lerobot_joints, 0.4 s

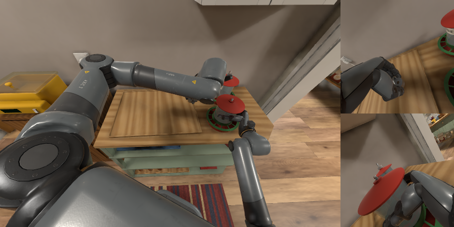R joints 2 12 -21 108 9 -27 84, 625 -73 853, 46 85 -26, 88 -48 0, 96, tips 17 -16 120, 29 106 123, 6 100 125, -17 99 122. L joints 78 53 -73 118 60 -109 127, 553 117 927, -2 -1 -100, -64 -77 1, 22, tips 17 -27 123, 25 -66 124, 6 -65 124, -14 -42 56. Torso joints 557. Base. Head 25 49. Camera 121 32 1313, 59 27 -76, 42 -91 0
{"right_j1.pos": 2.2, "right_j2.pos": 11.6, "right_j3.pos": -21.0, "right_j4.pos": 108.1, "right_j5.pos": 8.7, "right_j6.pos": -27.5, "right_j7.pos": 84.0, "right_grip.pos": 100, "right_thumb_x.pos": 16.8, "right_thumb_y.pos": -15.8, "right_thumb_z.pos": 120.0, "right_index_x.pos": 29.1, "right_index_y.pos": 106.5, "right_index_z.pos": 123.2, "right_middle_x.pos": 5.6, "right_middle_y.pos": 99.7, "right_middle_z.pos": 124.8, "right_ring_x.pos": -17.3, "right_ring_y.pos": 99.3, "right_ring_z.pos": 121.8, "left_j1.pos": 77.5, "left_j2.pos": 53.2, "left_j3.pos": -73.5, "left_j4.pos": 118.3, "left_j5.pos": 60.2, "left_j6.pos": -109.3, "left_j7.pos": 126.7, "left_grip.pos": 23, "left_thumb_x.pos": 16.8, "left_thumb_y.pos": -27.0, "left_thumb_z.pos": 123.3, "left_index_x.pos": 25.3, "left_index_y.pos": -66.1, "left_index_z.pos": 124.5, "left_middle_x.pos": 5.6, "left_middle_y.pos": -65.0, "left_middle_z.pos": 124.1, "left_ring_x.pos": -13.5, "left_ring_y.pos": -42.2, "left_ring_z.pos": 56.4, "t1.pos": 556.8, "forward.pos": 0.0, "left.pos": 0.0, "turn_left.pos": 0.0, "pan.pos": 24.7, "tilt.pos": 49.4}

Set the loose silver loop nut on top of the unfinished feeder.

{"right_j1.pos": 2.1, "right_j2.pos": 11.7, "right_j3.pos": -21.1, "right_j4.pos": 107.9, "right_j5.pos": 9.0, "right_j6.pos": -27.4, "right_j7.pos": 83.8, "right_grip.pos": 91, "right_thumb_x.pos": 15.3, "right_thumb_y.pos": 2.6, "right_thumb_z.pos": 123.5, "right_index_x.pos": 27.4, "right_index_y.pos": 88.3, "right_index_z.pos": 127.1, "right_middle_x.pos": 5.6, "right_middle_y.pos": 95.7, "right_middle_z.pos": 124.8, "right_ring_x.pos": -17.4, "right_ring_y.pos": 97.2, "right_ring_z.pos": 122.5, "left_j1.pos": 97.2, "left_j2.pos": 34.2, "left_j3.pos": -85.2, "left_j4.pos": 94.2, "left_j5.pos": 77.8, "left_j6.pos": -107.1, "left_j7.pos": 138.0, "left_grip.pos": 8, "left_thumb_x.pos": 20.1, "left_thumb_y.pos": -49.9, "left_thumb_z.pos": 116.1, "left_index_x.pos": 24.3, "left_index_y.pos": -54.1, "left_index_z.pos": 120.8, "left_middle_x.pos": 5.6, "left_middle_y.pos": -55.1, "left_middle_z.pos": 120.5, "left_ring_x.pos": -13.4, "left_ring_y.pos": -42.3, "left_ring_z.pos": 56.3, "t1.pos": 556.1, "forward.pos": -0.1, "left.pos": 0.0, "turn_left.pos": 0.0, "pan.pos": 24.6, "tilt.pos": 49.4}
